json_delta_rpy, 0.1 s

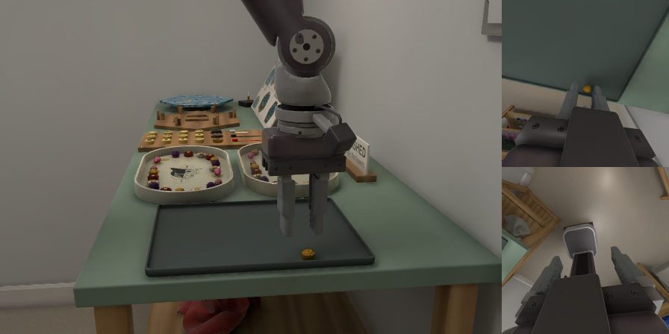R 334 -106 234, 0 0 -100, 0 -100 0, 94. L 494 371 50, 0 0 -100, 80 59 0, 29. Base. Camera 708 -193 304, -43 86 -28, 89 45 -1

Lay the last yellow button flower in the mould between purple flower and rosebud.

{"left": {"position": {"x": 2.1, "y": -1.3, "z": -2.0}, "rotation": {"roll": 0.1, "pitch": -0.1, "yaw": -0.7}}}
